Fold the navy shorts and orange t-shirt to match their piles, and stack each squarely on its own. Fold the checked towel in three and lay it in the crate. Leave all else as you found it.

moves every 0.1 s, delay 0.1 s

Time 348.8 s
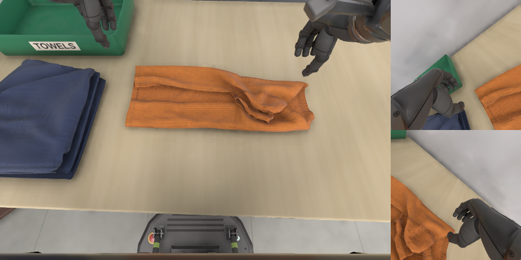C565 R558580329500600500503500600041t515519624i521575625m504575625r487575622l472577610e629542268 L454572341500600500503500400039t515480624i521426625m504426625r487425622l473424610e385524277 E500554

R480516493
R480516494
R482517494
R483518494
R486521495
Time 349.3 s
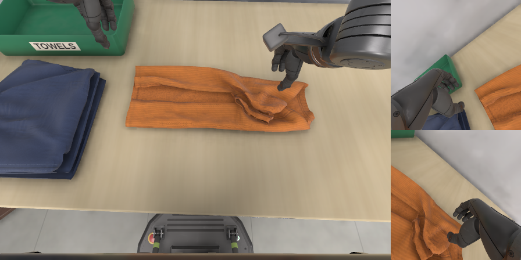C565 R549589326500600500503500600041t515519624i521575625m504575625r487576622l472577610e624543276 L454572341500600500503500400039t515480624i521426625m504426625r487425622l473424610e385524277 E500554

R490522496
R495522498
R498519498
R500514499
R501510499
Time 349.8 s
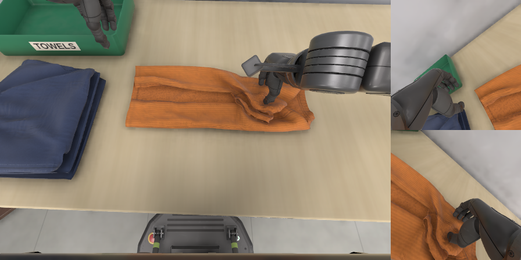C565 R545601324500600500503500600041t515519624i521575625m504575625r487576622l472577610e621549280 L454572341500600500503500400039t515480624i521426625m504426625r487425622l473424610e385524277 E500554

hold
R500501499
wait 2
Rt500502500i500497500m500497500r500497500l500499500
Rt501506500m500498500r500494500l500495500
Rt501512498i500494499m500497499
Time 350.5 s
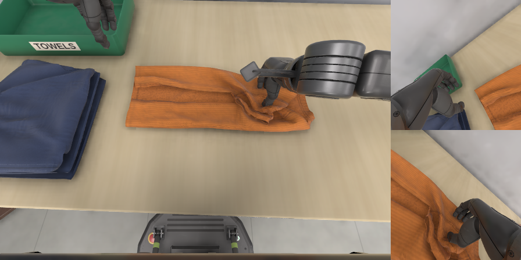C565 R545603324500600500503500600038t515521624i521573625m504573625r487573622l472576610e621551280 L454572341500600500503500400039t515480624i521426625m504426625r487425622l473424610e385524277 E500554

Rt501516497i500492499m500496499r500495500l500495500
Rt501514497i500492499m500495499r500496500l500496500
Rt501509498i500494499m500495500l500496500
Rt501507498i499494499m500495499r500496500l500495500
Rt500505499m500496500r500496500l500496500
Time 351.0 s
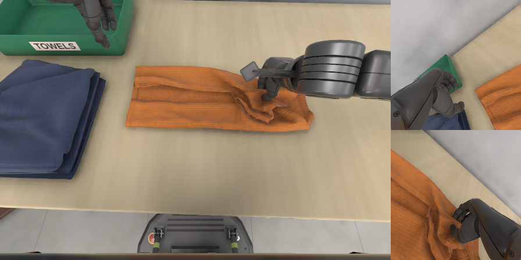C565 R545603324500600500503500600014t516537621i521565624m504568624r487567622l472569610e621551280 L454572341500600500503500400039t515480624i521426625m504426625r487425622l473424610e385524277 E500554

Rt500506499i500495499m500496499r500496500l500496500
Rt500507499i500495499m500496500r500497500
Rt501509497i500493498m500495499r500497500l501497500
Rt501511496i500491498m500495499r500497500l501497500
Rt501514494i500489497m500494499r500497500l500497500
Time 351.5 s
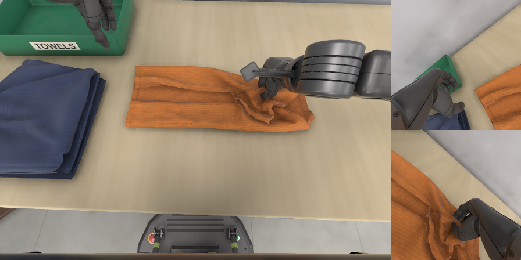C565 R545603325500600500503500600004t517543620i521561624m504562624r487562622l472564610e621551280 L454572341500600500503500400039t515480624i521426625m504426625r487425622l473424610e385524277 E500554

Rt501516493i499487496m500494499r500497500l500497500
Rt502517492l500497500
Rt502518492i499486495m501494498r500497500
Rt502518491i500485495m501494498l500498500
Rm501493498
Rt502519491i500484495r500498499l500498500
Rm500493497
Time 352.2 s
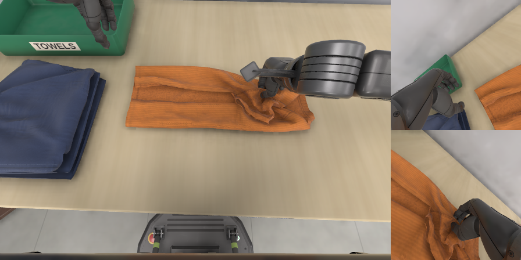C565 R545603325500600500503500600001t517544621i521560625m505559625r487557622l472559610e621551280 L454572341500600500503500400039t515480624i521426625m504426625r487425622l473424610e385524277 E500554

Rt502520490i499483494m500492497r500498500l500498500
Rt501521490r500498500
Rl500498500
hold
Ri498483494m500492497r500499500
Rt501522489
R500496500i499482493r500499500
R500493500t502523489r500499500l500499500
R500489502i499482493
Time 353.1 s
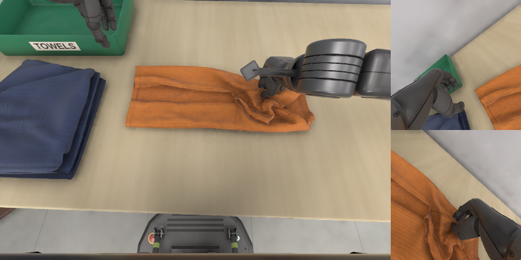C565 R545602325500600500503500600000t517543622i521560626m504557625r487554622l472556610e621550280 L454572341500600500503500400039t515480624i521426625m504426625r487425622l473424610e385524277 E500554

R500488503i498482493m501492497r500499500e499491501
R501487505r500499500
R501488507i499481493l500499500
R501490509t502523488r500499500
R501491510t502524488
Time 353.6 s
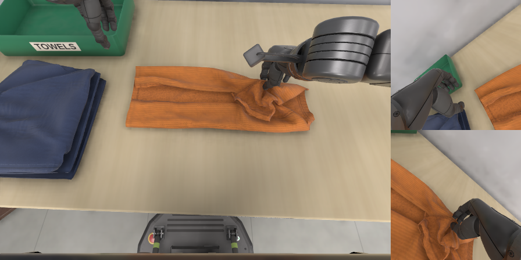C565 R545597328500600500503500600000t517543622i521559626m504556625r487552622l472554610e621547281 L454572341500600500503500400039t515480624i521426625m504426625r487425622l473424610e385524277 E500554

R501493511m500492496r500499500
R501495512i499481492
R501497512l500499500
R501498512
R501499511m501493497
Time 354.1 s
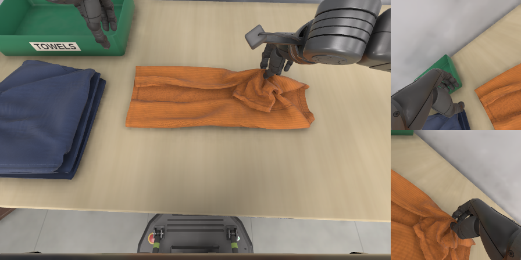C565 R546594334500600500503500600000t518544622i524559626m503555624r487551622l472553610e620546282 L454572341500600500503500400039t515480624i521426625m504426625r487425622l473424610e385524277 E500554

R501499510
R501498508
R500498505
hold
hold
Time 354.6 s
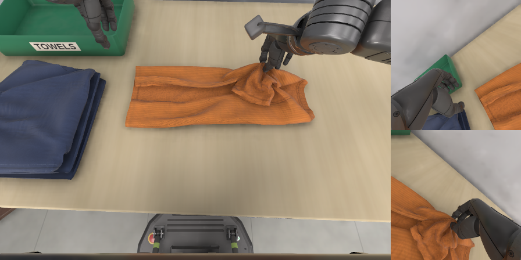C565 R546594339500600500503500600000t518544622i524559626m504554624r487551622l472553610e619546283 L454572341500600500503500400039t515480624i521426625m504426625r487425622l473424610e385524277 E500554

hold
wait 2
R500502497
R500505495
R499507494
R499507493
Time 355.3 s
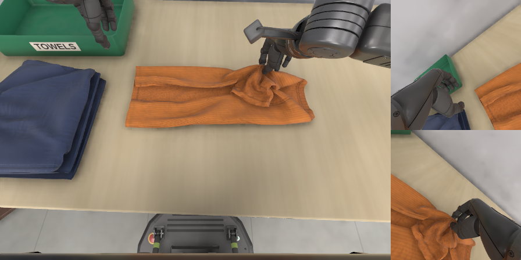C565 R546596338500600500503500600000t518544622i524559626m504554624r487551622l472553610e619547283 L454572341500600500503500400039t515480624i521426625m504426625r487425622l473424610e385524277 E500554

R499507493
R500506494
R500505496t500514493i497489495m501499498r500505501l499505500
R500502497t498503499i497493498m501501500r500505500l500505500
R500497498t497487502i498504500m500509501r500510500l499512500
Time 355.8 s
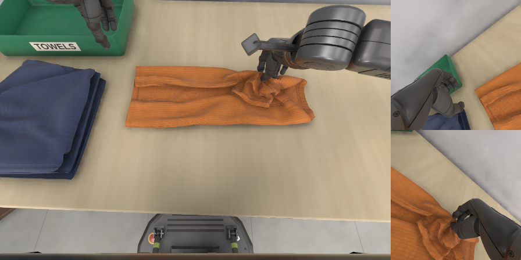C565 R546599335500600500503500600000t518544622i523560626m504555624r487553622l472555610e619549283 L454572341500600500503500400039t515480624i521426625m504426625r487425622l473424610e385524277 E500554

R500492498t497479502i498511500m500514501r500512499l501515500e500493500
R500489499t498472501i499518499m500518500r500516500l500513500
R501489499t499482500i499514499m500514500l500510500
R501489499t500493500i500506500m500507500r500509500l500508499
R501490499t500501500
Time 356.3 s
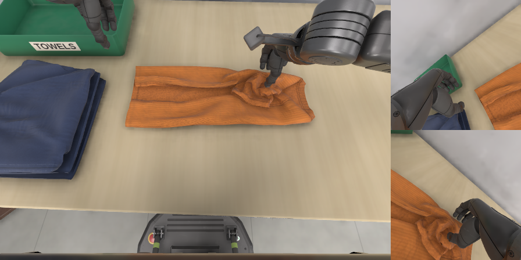C565 R546596335500600500503500600043t514517624i521575625m504574625r487572622l472572610e620547282 L454572341500600500503500400039t515480624i521426625m504426625r487425622l473424610e385524277 E500554

R501490499m500499500
R501490500i500499500
R501490499
R501490499
R501490499
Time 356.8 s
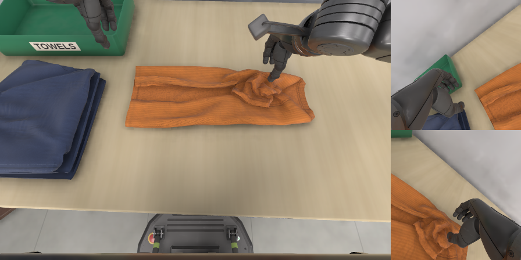C565 R546591335500600500503500600041t515519624i521575626m504574625r487575622l472577609e620545282 L454572341500600500503500400039t515480624i521426625m504426625r487425622l473424610e385524277 E500554

R501490499
R500493499
hold
hold
hold
R508495499
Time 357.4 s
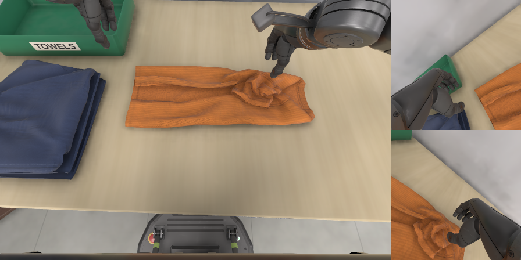C565 R547588335500600500503500600041t515519624i521575625m504574625r487575622l472577609e620543282 L454572341500600500503500400039t515480624i521426625m504426625r487425622l473424610e385524277 E500554

R517490499
R527483499
R534479499
R538478499
R538478499
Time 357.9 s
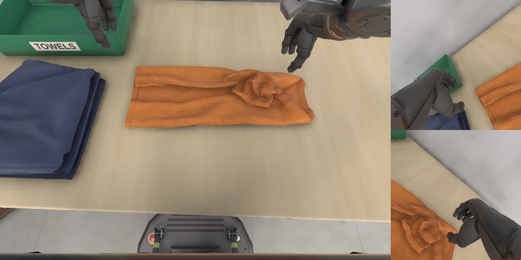C565 R557582335500600500503500600041t515519624i521575625m504574625r487575622l472577609e626543273 L454572341500600500503500400039t515480624i521426625m504426625r487425622l473424610e385524277 E500554

R535480499e512495475
R529482499
R521486499
R515490499
R508494500
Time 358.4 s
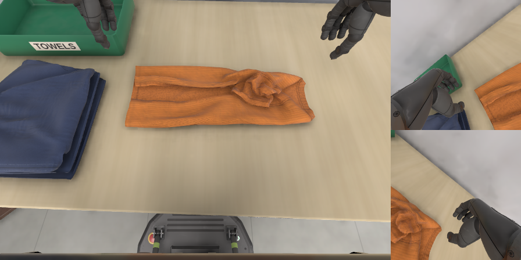C565 R573573335500600500503500600041t515519624i521575625m504574625r487575622l472577609e632541261 L454572341500600500503500400039t515480624i521426625m504426625r487425622l473424610e385524277 E500554

hold
hold
hold
B496500500
B483501500
B467501499
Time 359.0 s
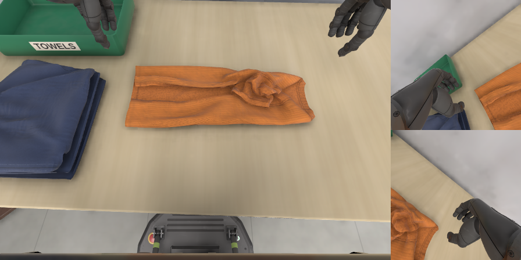C566 R575572335500600499503501600041t515519624i521575625m504574625r487575622l472577609e633541257 L454572341500600500503500400039t515480624i521426625m504426625r487425622l473424610e385524275 E500554

B456501499
B455501499
R500500499 B461502500
B477501500
hold
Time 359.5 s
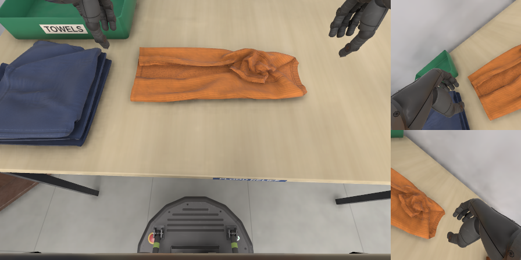C565 R575571336500600501503499600041t515519624i521575625m504574625r487575622l472577609e633542262 L454571341500600501503501400039t515480624i521426625m504426625r487425622l473424610e385524279 E500554

hold
hold
hold
hold
hold
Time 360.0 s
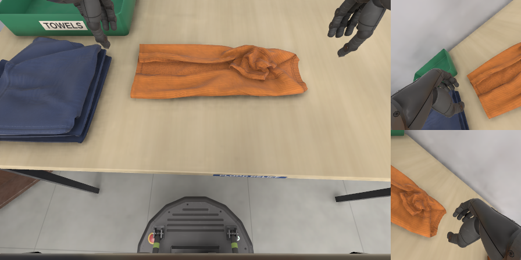C566 R575572335500600499503501600041t515519624i521575625m504574625r487575622l472577609e633541259 L454572341500600500503500400039t515480624i521426625m504426625r487425622l473424610e385524276 E500554

hold
hold
hold
hold
E500499
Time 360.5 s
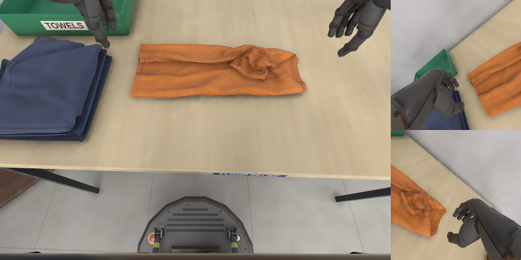C565 R575572335500600500503500600041t515519624i521575625m504574625r487575622l472577609e633541260 L454572341500600500503500400039t515480624i521426625m504426625r487425622l473424610e385524277 E500554

E500494
E500488
E500487
hold
hold
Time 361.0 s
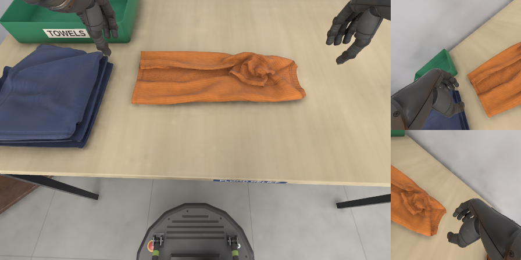C563 R575572335500600500503500600041t515519624i521575625m504574625r487575622l472577609e633542259 L454572340500600500503500400039t515480624i521426625m504426625r487425622l473424610e385524276 E500552

hold
hold
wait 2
R494501502501501500500t500501500i500499500
R487504505502503500500t500502500i500498500m500499500r500499500l501498500
R480508508503504500500t501504500i500497500
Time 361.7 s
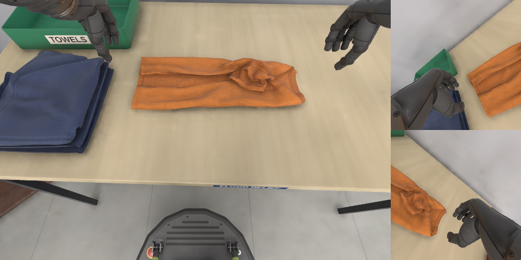C563 R575573335500600500504500600040t515519624i521574625m504574625r487575622l472577609e633542260 L454572340500600500503500400039t515480624i521426625m504426625r487425622l473424610e385525276 E500552

R475510510503505499500t500502500m500498500r500498500
R473512510503506499500t500503500i500498500m500499500
R472514509504506499500t500507499i500496499m500498500r500498500l500498500
R474516507504506500500t500501500i500499500m500501500
R474516505504507500500t500504499i500497499m500499500r500498500l500498500
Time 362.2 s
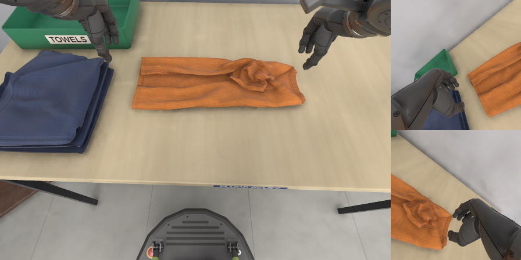C563 R562579340501600506513494599033t515524624i521571625m504572625r487573621l473575609e626542272 L454573340500600500503500400039t515480624i521426625m504426625r487425622l473424610e385525276 E500552

R474518503505507499500t500498500i500501500m500498500e482502525
R474519502505507499500t500501500i500499500m500499500r500498500l500498500
R476520501504507499500t500506499i500498500m500499500
R478522500504507499500t500499500i500501500
R480521499504506499500t500503500i500499500m500498500r500499500
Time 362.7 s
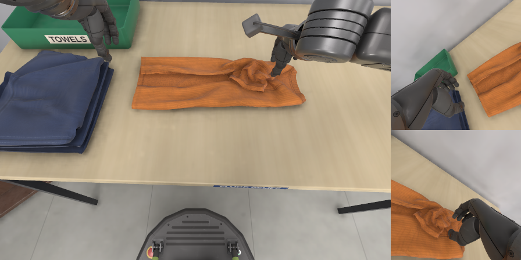C563 R549589342504599513525487596029t515526624i521569625m504571625r487570621l473572609e616545285 L454572340500600500503500400039t515480624i521426625m504426625r487425622l473424610e385524276 E500552

R483519499503505499500t500497501
R489514499502504499500t500500501i500500501m500501500
R493509499502503499500t500505499i500497500m500499500
R496504499t500499500i501500500
hold
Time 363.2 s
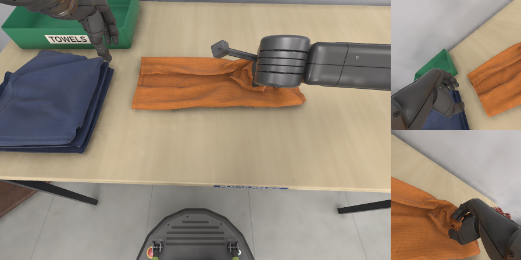C563 R542598343507598518533481592027t515528624i521568626m504570625r487569621l473572609e607550293 L454572340500600500503500400039t515480624i521426625m504426625r487425622l473424610e385524276 E500552

Ri500501500
hold
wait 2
R501499500
hold
hold
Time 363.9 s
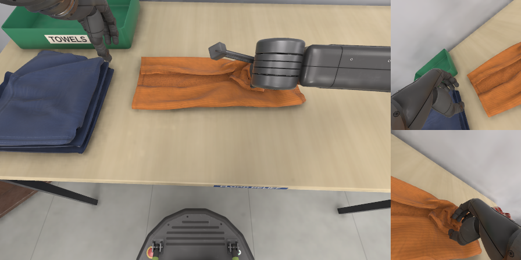C563 R541598343507598518534481592027t515526624i521568625m504569625r487569621l473572609e607550294 L454572340500600500503500400039t515480624i521426625m504426625r487425622l473424610e385524276 E500552

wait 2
R499501497
R497503495
R496504495
R497505496
R499506497
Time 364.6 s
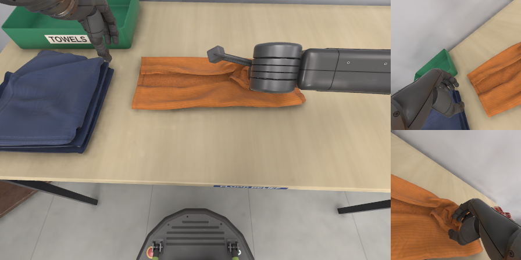C563 R540600342507598518533481592027t515526624i521568625m504569625r487569621l473572609e606551294 L454572340500600500503500400039t515480624i521426625m504426625r487425622l473424610e385525276 E500552

R500507498
R500506499e500501500
R500506499e498500501
hold
R500501499
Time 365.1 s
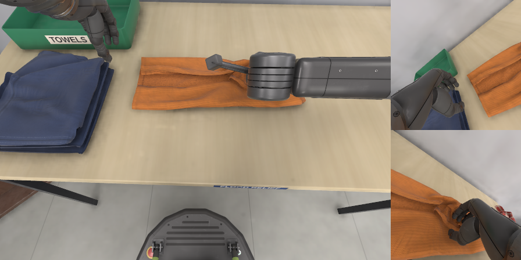C563 R540604341507598518533481592027t515526624i521568625m504569625r487569621l473572609e606552294 L454573340500600500503500400039t515480624i521426625m504426625r487425622l473424610e385525276 E500552

hold
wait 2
Rt500502500i500499500r500496500l500495500
Rt501508498i500496499m500498499r500494500l500494500
R501499500t501515496i500493498m500497499
Rt501515496i500492498m500496499
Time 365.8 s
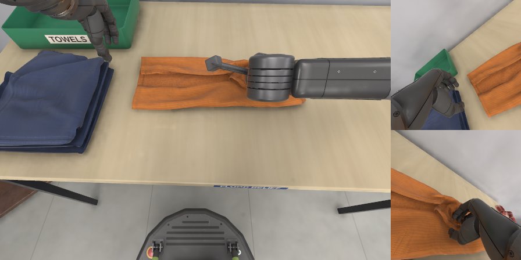C563 R540604341507598518533481592022t515530623i521566625m504568624r487565621l473567609e606552294 L454572340500600500503500400039t515480624i521426625m504426625r487425622l473424610e385525276 E500552

Rt502517494i500491497m500495499l500499500
Rt501512496i500493498m500495499r500498500l500498500
Rt501512495i499492498m500494499l500497500
Rt501507498r500497500l500497500
R500499500t501509496i499492498m500496499r500497500l500497500
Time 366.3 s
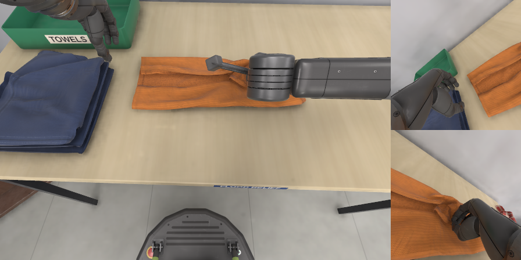C563 R540604341507598518534481592000t516548618i521557623m504560623r487562621l473564609e606552294 L454572340500600500503500400039t515480624i521426625m504426625r487425622l473424610e385525276 E500552

Rt501508497m500497500r500497500l500497500
Rt502511496i500490497m500496500r500497500l500497500
Rt502510496r500497500l500497500
Rt502512494i500488496m500497499r500497500l500497500
Rt502512495i500487496m500497499r500497500l500497500
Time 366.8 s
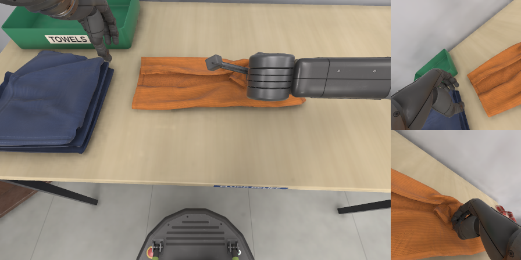C563 R540604342507598518534481592000t516550619i521557624m504556623r487557621l472559609e606553294 L454572340500600500503500400039t515480624i521426625m504426625r487425622l473424610e385525276 E500552

Rt502513494i499487495m500496499
R501499500t503513494i499486495r500498500l500498500
Rt503515493i499485494m500496499r500498500l500498500
Rr500498500
R500499499t503515492m500496498r500498500l500498500
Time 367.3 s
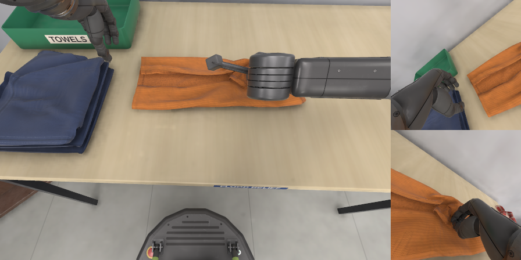C563 R540604342507598518534481592000t516551619i522556625m504554623r487554622l472556609e606553294 L454572340500600500503500400039t515480624i521426625m504426625r487425622l473424610e385525276 E500552

Rt503515492i498485494r500498500
Rm501496499
hold
Ri497485494l500499500
R500498499t503515492i497484494m500496498r500499500
R500496499
R501493500t503516492
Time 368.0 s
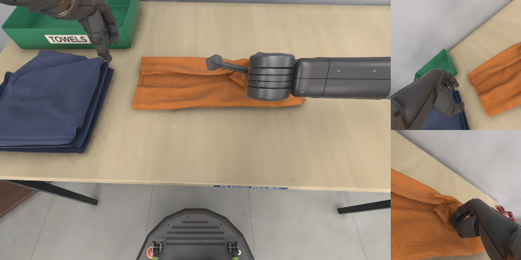C563 R540604342507598518534481592000t516551619i522556625m505552623r487551622l472553609e606553294 L454572340500600500503500400039t515480624i521426625m504426625r487425622l473424610e385525276 E500552

R501491501m500496498l500499500
R502490501500499501500i497484493r500499500
R502490501499498501500t503517491i497483493m500495498
R502490502498497501500
R501490503498497501500l500499500
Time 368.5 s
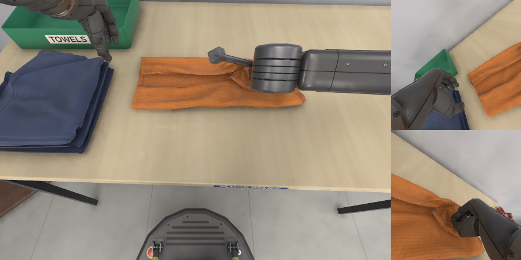C563 R540600342506598518532481593000t515551620i520556626m504552623r487550622l472552609e607551293 L454572340500600500503500400039t515480624i521426625m504426625r487425622l473424610e385525276 E500552

R501490503498497500500i500482492
R502491502498498500500r500501500l501501500
R502493502499498501500t503511495i499486494m501497499
R501495502499498501500t501502499i497493497m501500500
R501496501t500493502i498498500m501502501
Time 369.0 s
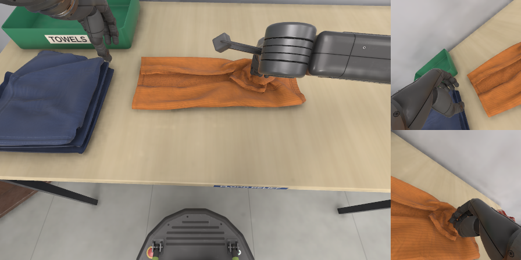C563 R541596344504599514528485595000t515552620i524553625m503552623r487550622l473552609e609548292 L454572340500600500503500400039t515480624i521426625m504426625r487425622l473424610e385525276 E500552

Rt500491502i499499500m500502501
Ri500498500
hold
hold
R501501497498502500500t500497501m500501500r500501500
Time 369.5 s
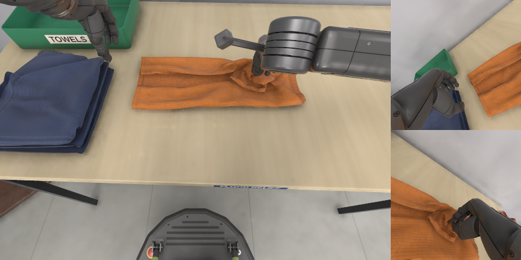C563 R541595344504599514527486595000t514544621i522554626m504554625r487551622l473553609e609548292 L454572340500600500503500400039t515480624i521426625m504426625r487425622l473424610e385525276 E500552

R502503494497503501500t500495501i500502500m500502500r500504500l499504500
R502504494497504501500t500489502i500509501m500508501r500510500l500508500
R502505495497504501500t500493502i499506501m500505501r500508500l500506500
R500506497497503501500t500490501i499509500m500508500r500508500l500508500
R500506498498502501500t500497500i499502499m500502500
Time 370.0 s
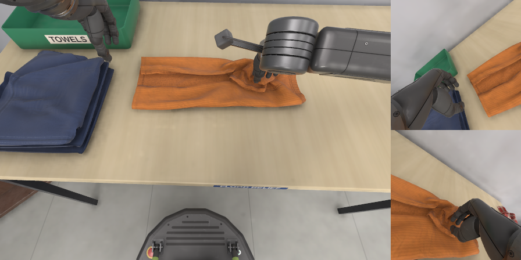C563 R542597342503600509532491594010t514535624i522560626m504559625r487558621l473559609e609549292 L454572340500600500503500400039t515480624i521426625m504426625r487425622l473424610e385525276 E500552

R500506498t501494500i500506499m500506500r500507500l500509500e499500501
R501506498t501499500i500501499m500502500r500503500l500504500
R500506498500500500500t501496501i500504500m500504500r500505500l500505500
R500507498
R500507499
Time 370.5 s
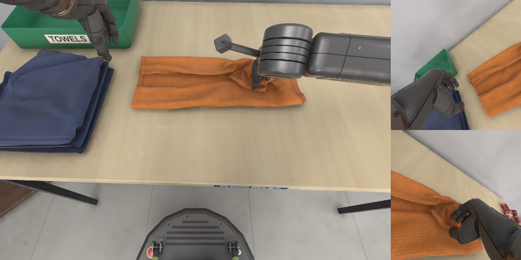C563 R542601342503600507534493594021t515529624i521565625m504565625r487565621l472568609e608550292 L454572340500600500503500400039t515480624i521426625m504426625r487425622l473424610e385524276 E500552

R501507499t500499500m500501500
R501507499
R501506499
R500503499
R500501499m500501500
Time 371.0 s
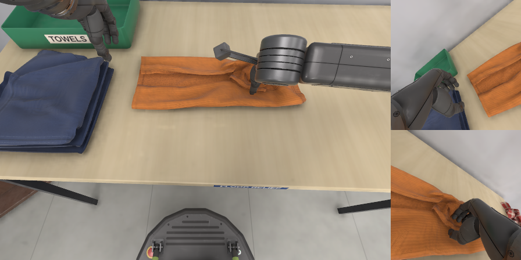C563 R542605342502600507534493594025t515527624i521567625m504566625r487568621l472570609e608552292 L454572340500600500503500400039t515480624i521426625m504426625r487425622l473424610e385524276 E500552

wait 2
Ri500501500
Rt500502500i500499500r500495500l500496500
Rt500507498i500496499m500499500r500494500l500494500
R501500500t501511498i500494499m500498500
Rr500497500
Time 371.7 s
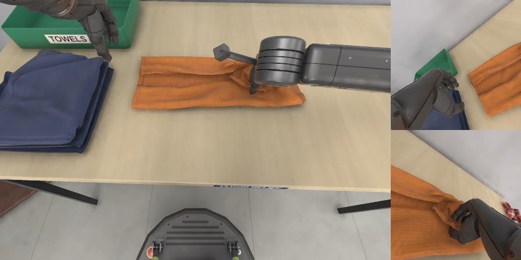C563 R542605342503600507534492594020t515530624i521565625m504566625r487563622l472565609e608552292 L454572340500600500503500400039t515480624i521426625m504426625r487425622l473424610e385524276 E500552

Rt501511497i500494498m500497499
R500500499t501510496i499494498m500497499r500498500l500498500
R500500500t501511496i499493498m500496499r500498500
Rl500498500
Rt501513494i500491497m500496499
